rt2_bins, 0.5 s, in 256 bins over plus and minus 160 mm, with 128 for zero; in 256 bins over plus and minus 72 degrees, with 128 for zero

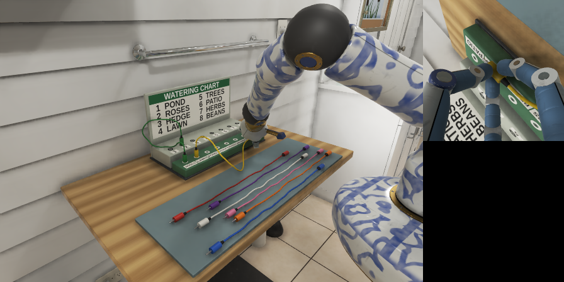R 600 14 57, 58 -52 -63, 18 83 -53, 9, tips 0 -10 145, 13 6 146, -12 5 146. Base. Camera -53 631 446, 76 -50 -42, -56 -83 -1

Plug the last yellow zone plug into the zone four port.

0 131 129 123 129 127 128 255 128 128 128 128 128 128 128 128 128 128 128 128
